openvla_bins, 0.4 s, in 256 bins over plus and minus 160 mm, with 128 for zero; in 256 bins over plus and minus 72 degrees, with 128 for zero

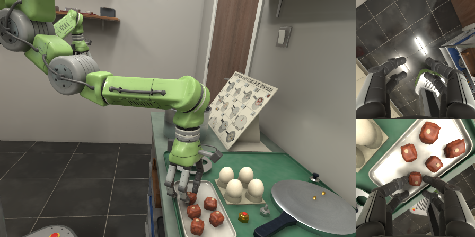R 17 190 608, -3 96 29, -50 24 -83, 29, tips 18 -22 147, 18 22 146, -18 22 146, -18 -22 147. L -537 -292 1322, -2 86 50, 91 23 -36, 40, tips 18 28 147, 18 -28 146, -18 -28 146, -18 28 146. Base. Camera 409, 10 -94 -33

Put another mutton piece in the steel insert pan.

129 129 128 128 128 128 40 128 132 128 128 124 128 128 125 128 128 131 128 128 128 128 128 128 128 81 128 128 128 128 128 128 128 128 128 128 128 128 128 128 128
